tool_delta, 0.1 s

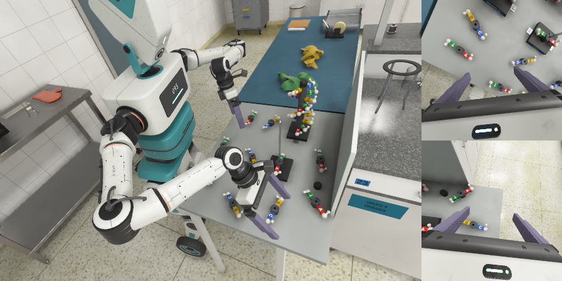R 81 668 338, 47 85 -24, -45 0 -89, 128. L -4 658 819, 15 98 -10, 21 -13 -97, 128. Base. Camera 780, -14 68 72, 98 20 0

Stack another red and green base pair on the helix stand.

R500500500 L517475511511512488500 B500500500
